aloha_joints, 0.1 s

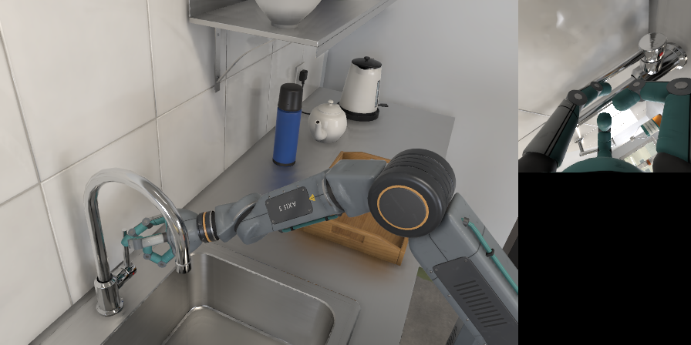R joints 96 42 89 109 44 92, 108 -763 139, 44 -85 -28, 72 52 -46, 11, tips 0 2 145, 16 10 108, -17 9 108. Torso joints 465. Camera 568 -284 712, -77 -35 -53, -45 89 6
[1.682, 0.736, 1.547, 1.901, 0.772, 1.613, 0.08, 0.000, 0.002, 0.145, 0.016, 0.010, 0.108, -0.017, 0.009, 0.108, 0.465]

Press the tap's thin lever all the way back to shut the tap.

[1.683, 0.740, 1.537, 1.899, 0.768, 1.619, 0.09, 0.000, -0.005, 0.149, 0.016, 0.010, 0.108, -0.016, 0.010, 0.108, 0.466]
